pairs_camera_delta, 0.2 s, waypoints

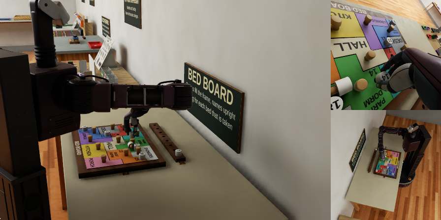R -140 97 1537, 5 96 27, -75 -14 65, 17, tips 12 27 105, 19 57 106, 1 57 105, -8 34 56, -18 33 50. Base. Camera 641, 0 -95 -32

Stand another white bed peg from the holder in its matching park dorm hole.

position x=+0 y=-1 z=+0 rotation rx=+0.0 ry=-1.4 rz=-0.4 grip=-15 thumb thumb_x=+0 thumb_y=+14 thumb_z=-4 index index_x=-1 index_y=-7 index_z=-2 middle middle_x=+1 middle_y=-7 middle_z=-3 ring ring_x=+0 ring_y=+0 ring_z=+1 little little_x=+0 little_y=+0 little_z=+0 | base forward=+0 left=+0 turn_left=+0.0
